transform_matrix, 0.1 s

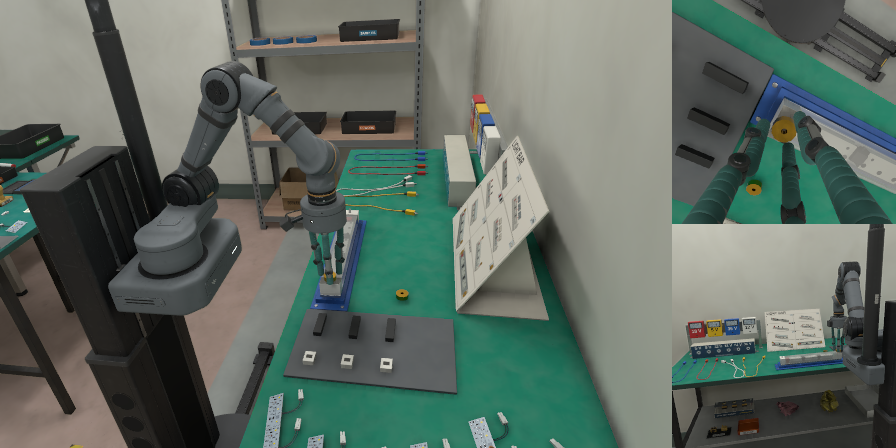R 396 99 85, 1 -1 -100, -94 34 -1, 35. Base. Camera 599 -778 734, -17 85 -50, 98 16 -7
matrix: -0.344 -0.939 0.011 0.396 -0.939 0.344 -0.005 0.099 0.001 -0.012 -1.000 0.085; gripper: 0.035
base: 0.000 0.000 0.000

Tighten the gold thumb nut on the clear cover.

matrix: 0.123 -0.992 0.003 0.396 -0.992 -0.123 -0.004 0.099 0.004 -0.003 -1.000 0.085
